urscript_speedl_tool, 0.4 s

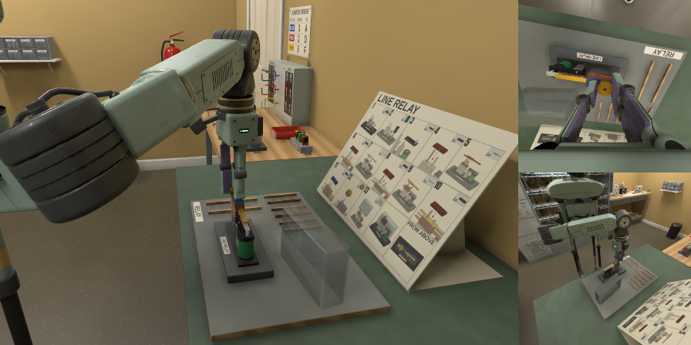R -40 287 654, 0 100 0, -38 0 92, 22. Base. Camera 1266, 1 37 93, 100 -1 0

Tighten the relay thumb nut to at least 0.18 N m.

speedl(in_tool([0.001, 0.002, 0.000, -0.01, 0.01, 2.25]), a=5)
rq_move(227)
set_base([0.000, 0.000, 0.000])
